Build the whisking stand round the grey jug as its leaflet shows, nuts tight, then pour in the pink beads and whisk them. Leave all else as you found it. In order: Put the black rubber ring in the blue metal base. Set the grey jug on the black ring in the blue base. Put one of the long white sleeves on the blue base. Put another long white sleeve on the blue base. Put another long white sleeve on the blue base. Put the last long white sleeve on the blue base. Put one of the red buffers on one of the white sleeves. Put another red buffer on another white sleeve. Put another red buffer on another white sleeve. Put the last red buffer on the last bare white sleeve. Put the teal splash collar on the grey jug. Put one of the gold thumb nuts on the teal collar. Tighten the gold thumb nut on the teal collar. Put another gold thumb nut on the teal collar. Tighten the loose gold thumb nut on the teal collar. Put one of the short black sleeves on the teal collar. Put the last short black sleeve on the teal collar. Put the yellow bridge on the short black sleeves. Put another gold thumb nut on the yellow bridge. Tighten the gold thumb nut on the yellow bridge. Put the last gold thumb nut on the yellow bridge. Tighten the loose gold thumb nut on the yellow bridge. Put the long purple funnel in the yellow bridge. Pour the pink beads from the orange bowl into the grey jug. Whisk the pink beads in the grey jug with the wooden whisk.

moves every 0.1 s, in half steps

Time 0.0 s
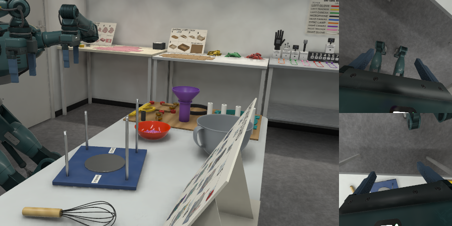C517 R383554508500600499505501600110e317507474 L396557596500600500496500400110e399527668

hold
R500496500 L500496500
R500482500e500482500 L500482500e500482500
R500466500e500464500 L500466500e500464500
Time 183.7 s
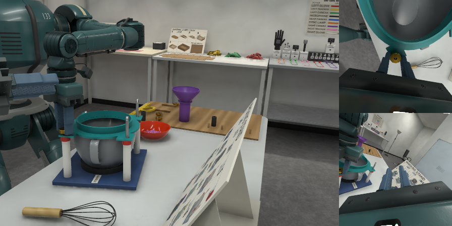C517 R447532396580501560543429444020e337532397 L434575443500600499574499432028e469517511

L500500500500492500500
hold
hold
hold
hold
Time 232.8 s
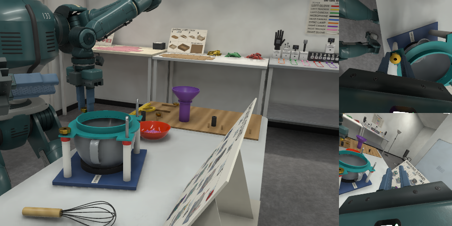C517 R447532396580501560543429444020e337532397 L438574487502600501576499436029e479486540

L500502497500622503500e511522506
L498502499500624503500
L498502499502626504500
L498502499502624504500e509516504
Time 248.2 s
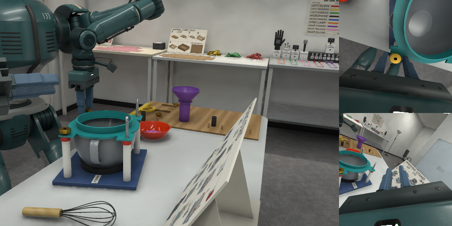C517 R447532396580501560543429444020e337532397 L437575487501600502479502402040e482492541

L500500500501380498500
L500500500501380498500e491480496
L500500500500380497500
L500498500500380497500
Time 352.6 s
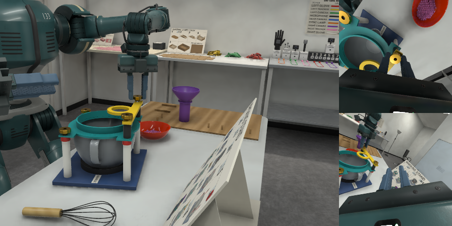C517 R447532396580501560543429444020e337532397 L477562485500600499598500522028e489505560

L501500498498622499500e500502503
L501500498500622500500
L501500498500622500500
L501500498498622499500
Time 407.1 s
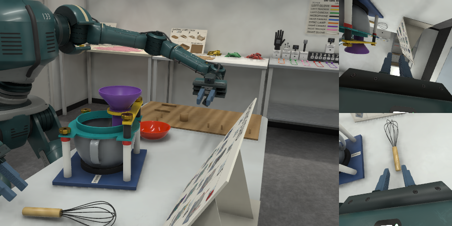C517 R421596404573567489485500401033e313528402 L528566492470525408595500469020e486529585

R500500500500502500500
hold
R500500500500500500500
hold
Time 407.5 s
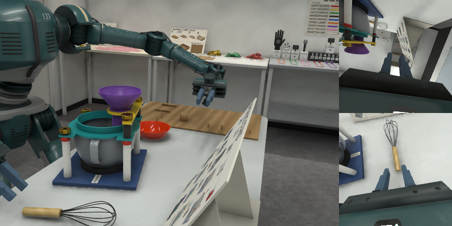C517 R421597404573567488484500401033e313529402 L528566492470525408595500469020e486529586

hold
R510512497
R523524492500502500500
R534536491
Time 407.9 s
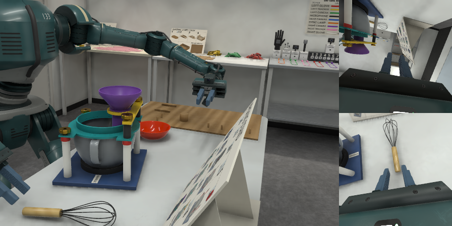C517 R423599403573567488484500401033e316530401 L528566492470526408595500469020e486529586

R543540489500502500500
R539538491
R529528494
R517516498
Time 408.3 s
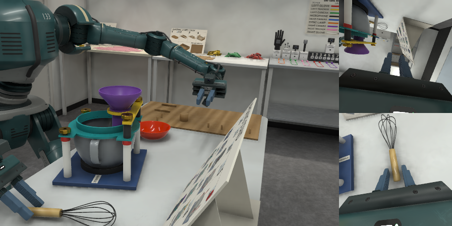C517 R430606401573568488483500401033e325536400 L528566492470526408595500469020e486529586

hold
hold
hold
R500500500500500500467
hold
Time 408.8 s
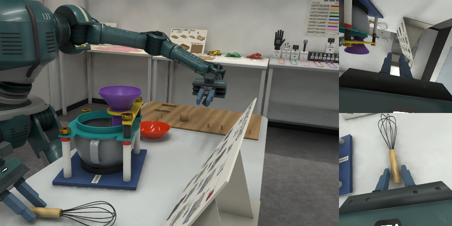C517 R431607401573567487483500401028e325537400 L528566492470526408595500469020e486529586

hold
hold
hold
hold
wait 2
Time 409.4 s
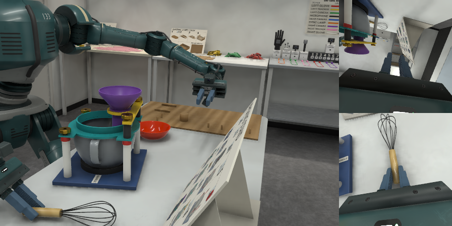C517 R431607401573567487483500401017e325537400 L528566492470526408595500469020e486529586

R500480500
R500456500502504504500
R503426500508512516500
R506404505517520528500
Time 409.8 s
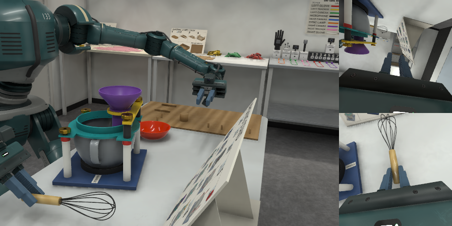C517 R432596401567573486477503403017e325532399 L528566492470526408595500469020e486529586

R511388516527528537500
R511382528535534543500
R510382540541538545500
R509384549547540545500
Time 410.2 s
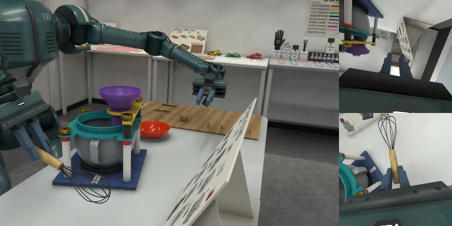C517 R434575407544590493454516412017e337522396 L528566492470526408595500469020e486529586

R506388559551540543500
R502392564553540539500e571454505
R497396570555540533500e554456508
R494396578557540530500
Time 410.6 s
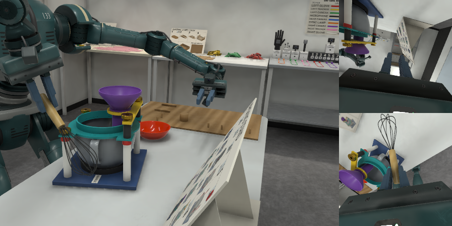C517 R434552420520596521427529439017e351512396 L528566492470525408595500469020e486529586

R490400587558540526500
R488398593560540520500
R482402601561538515500
R476406606559536511500
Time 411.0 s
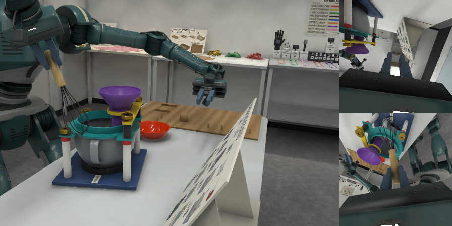C517 R431528442519579559409536481017e353509397 L528566492470526408595500469020e486529586

R473424610552532507500
R477446605542526504500
R490482587526514502500
R504514565511506498500
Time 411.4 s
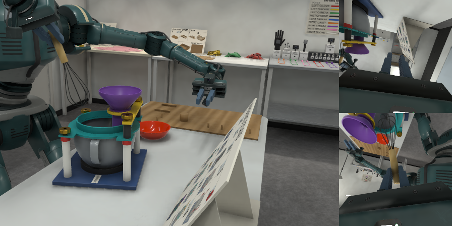C517 R428520462527563573407535504017e348510396 L528566492470526408595500469020e486529586

R515534536
R519536514
R515526504500500500500
hold
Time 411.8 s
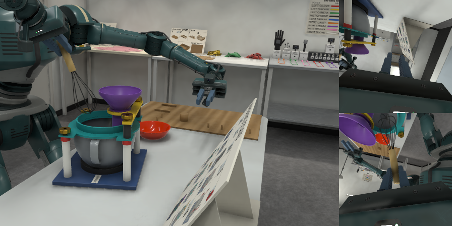C517 R431526466527562573407536504017e351513396 L528566492470526408595500469020e486529586

L500500500
hold
hold
R504506498
R510516497
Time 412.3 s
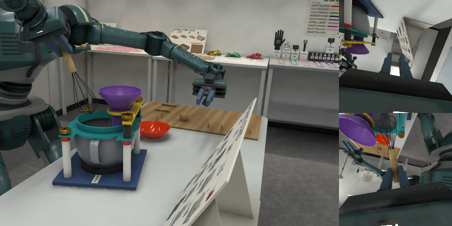C517 R432527465528563573407536504017e351513396 L528566492470526408595500469020e486529586

R516534499
R520548500
R520558500e512520501
R520562500e509520502
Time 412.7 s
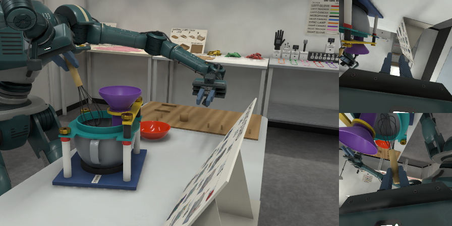C517 R436537465527563573407536504017e353516397 L528566492470526408595500469020e486529586

R517564500e509520502
R513564500e504524501
R511556498e508528503
R510552500e508526503
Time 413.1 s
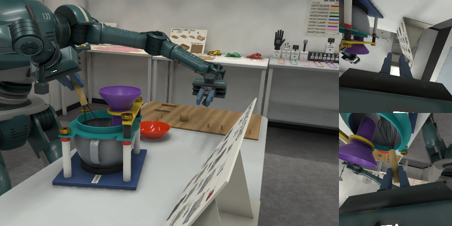C517 R439550465527563573407536504017e355522397 L528566492470526408595500469020e486529586

R510546500e508520503
R510538500e506514502
R510530500
R507524500
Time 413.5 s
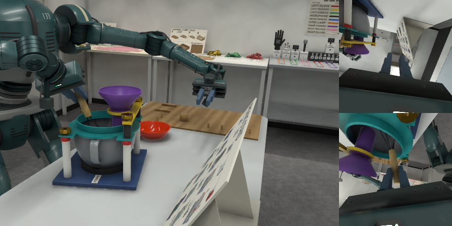C517 R441558465528563573407536504017e356525398 L528566492470526408595500469020e486529586

R504518501502500501500
R502514501502500504500
R498510496497500508500
R497506490490502507500
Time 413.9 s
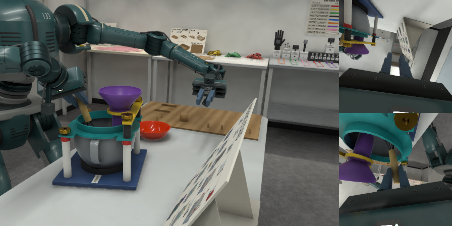C517 R441561465526563573406533504017e358526398 L528566492470526408595500469020e486529586

R504506485481502498500
R510508483480502490500
R518510493494500485500
R520508507509498482500
